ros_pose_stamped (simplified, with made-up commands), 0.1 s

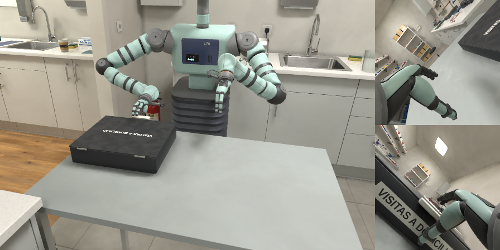R 441 -215 75, 74 -1 -67, 67 -1 74, 81, tips 13 -10 103, 18 89 104, 4 90 105. L 462 141 163, 17 0 -98, -98 2 -17, 81, tips 12 10 103, 18 -86 105, 3 -90 105. Base. Camera 1542 219 598, -89 -17 -43, -19 98 1
right_pose: {position: {x: 0.4411, y: -0.2151, z: 0.0748}, orientation: {x: 0.651, y: 0.642, z: 0.285, w: 0.288}}
right_gripper: {position: 0.0806}
right_thumb: {thumb_x: 0.0125, thumb_y: -0.0103, thumb_z: 0.1033}
right_index: {index_x: 0.0182, index_y: 0.0890, index_z: 0.1042}
right_middle: {middle_x: 0.0036, middle_y: 0.0897, middle_z: 0.1053}
left_pose: {position: {x: 0.4624, y: 0.1408, z: 0.1630}, orientation: {x: -0.698, y: 0.710, z: -0.062, w: 0.060}}
left_gripper: {position: 0.0806}
left_thumb: {thumb_x: 0.0123, thumb_y: 0.0104, thumb_z: 0.1030}
left_index: {index_x: 0.0177, index_y: -0.0858, index_z: 0.1053}
left_middle: {middle_x: 0.0034, middle_y: -0.0902, middle_z: 0.1054}
base: {forward: 0.0000, left: 0.0000, turn_left: 0.000}

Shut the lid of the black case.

right_pose: {position: {x: 0.4389, y: -0.2153, z: 0.0762}, orientation: {x: 0.651, y: 0.642, z: 0.285, w: 0.288}}
right_thumb: {thumb_x: 0.0126, thumb_y: -0.0107, thumb_z: 0.1035}
right_index: {index_x: 0.0181, index_y: 0.0885, index_z: 0.1044}
right_middle: {middle_x: 0.0037, middle_y: 0.0896, middle_z: 0.1052}
left_pose: {position: {x: 0.4624, y: 0.1407, z: 0.1629}, orientation: {x: -0.698, y: 0.710, z: -0.063, w: 0.061}}
left_thumb: {thumb_x: 0.0124, thumb_y: 0.0105, thumb_z: 0.1030}
left_index: {index_x: 0.0179, index_y: -0.0892, index_z: 0.1038}
left_middle: {middle_x: 0.0034, middle_y: -0.0901, middle_z: 0.1055}
base: {forward: -0.0001, left: 0.0001, turn_left: 0.000}
